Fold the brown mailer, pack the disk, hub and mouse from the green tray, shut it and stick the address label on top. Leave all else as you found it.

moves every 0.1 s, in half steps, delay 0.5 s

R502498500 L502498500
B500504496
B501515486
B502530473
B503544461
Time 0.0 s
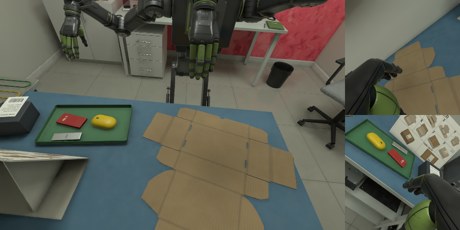C547 R391598450500600500495500400096t515488623i521606624m504606625r487607622l472604602e429596518 L514566371500600500506500600096t515512623i521394624m504394625r487393622l472396602e594520397

B504553453
B505557449
B505557449
L492502499 B504551454
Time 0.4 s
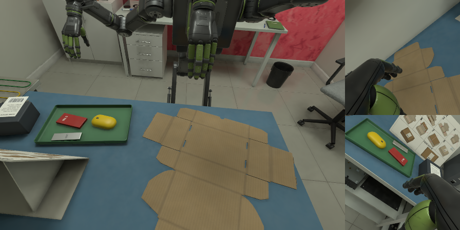C547 R395599455501600500490500400096t515488623i521606624m504606625r487607622l472604602e437596522 L514566371501600500510500599096t515512623i521394624m504394625r487393622l472396602e597520394

B503542461
B502530472
B501516485
hold
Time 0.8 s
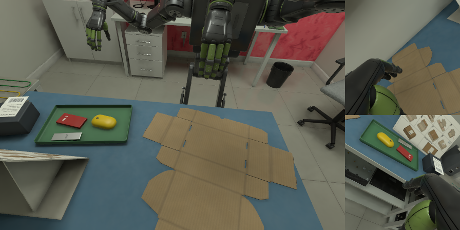C547 R416598470499600500477499403096t515488623i521606624m504606625r487607622l472604602e460596530 L524566372499600500523500597096t515512623i521394624m504394625r487393622l472396602e605520385

hold
hold
hold
hold
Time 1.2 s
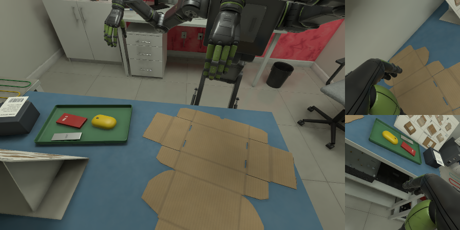C547 R432598480499600500467499406096t515488623i521606624m504606625r487607622l472604602e487596536 L528566371500600500533500594096t515512623i521394624m504394625r487393622l472396602e611520374

hold
hold
hold
hold
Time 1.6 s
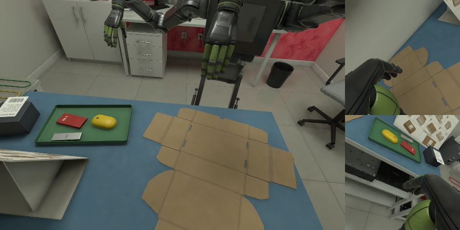C547 R430599481500600500467500406096t515488623i521606624m504606625r487607622l472604602e486596536 L526566372500600500533500594096t515512623i521394624m504394625r487393622l472396602e611520374

hold
hold
R505498493500498500500
R504502484498496500500
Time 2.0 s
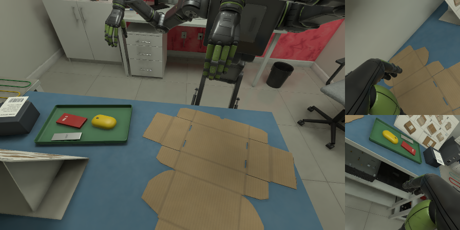C547 R431598481500600500467500406096t515488623i521606624m504606625r487607622l472604602e487596536 L527566371500600500533500594096t515512623i521394624m504394625r487393622l472396602e611520374

R504506474494494497500
R507508463492492497500e490514482
R509508453492490497500e487516476
R512508443492486497500e484516473
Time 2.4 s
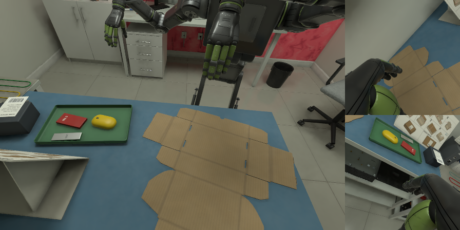C547 R431598480500600500468500405096t515488623i521606624m504606625r487607622l472604602e486596536 L527566371500600500533500594096t515512623i521394624m504394625r487393622l472396602e611520374

R516510434490484497500e482518469
R519508426486482496500e481520465
R524504419486480496500e477518460
R529502411486478496500e476518456
